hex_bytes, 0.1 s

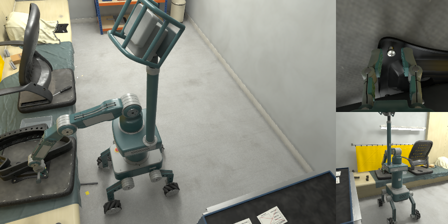R -715 1478 654, -4 100 -2, -95 -5 -32, 24. Base. Camera 1569, 7 75 65, 100 -9 0

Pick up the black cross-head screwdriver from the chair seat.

8007FE7BE800800800A7A800800800
